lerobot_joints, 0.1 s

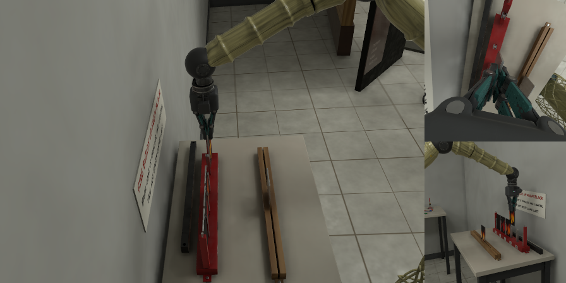R joints 131 8 25 74 -25 -65 100, 892 -105 258, -1 1 -100, -97 -24 1, 3. Torso joints 625. Base. Camera 578 829 1009, 24 -74 -63, -96 -25 -7
{"j1.pos": 131.3, "j2.pos": 7.8, "j3.pos": 25.4, "j4.pos": 74.0, "j5.pos": -25.4, "j6.pos": -64.6, "j7.pos": 99.9, "grip.pos": 3, "t1.pos": 625.2, "forward.pos": 0.0, "left.pos": 0.0, "turn_left.pos": 0.0}

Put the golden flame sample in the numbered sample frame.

{"j1.pos": 129.8, "j2.pos": 7.2, "j3.pos": 25.4, "j4.pos": 72.1, "j5.pos": -25.6, "j6.pos": -64.3, "j7.pos": 99.7, "grip.pos": 0, "t1.pos": 626.2, "forward.pos": 0.0, "left.pos": 0.0, "turn_left.pos": 0.0}
